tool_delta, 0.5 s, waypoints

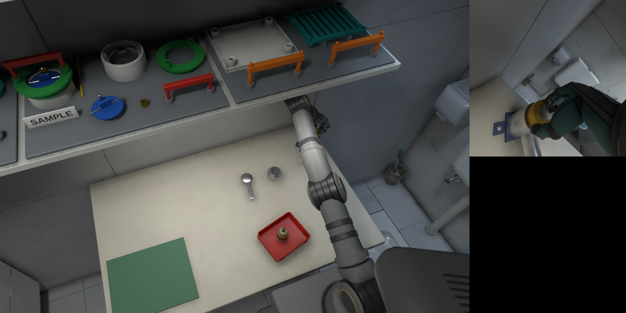R 302 945 788, 0 100 -1, 95 0 32, 41, tips 13 12 104, 17 66 105, 2 65 105. Base. Camera 1053, 1 81 58, 100 -1 0

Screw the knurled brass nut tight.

R500500501500501447514t500493500i500509500m501509500
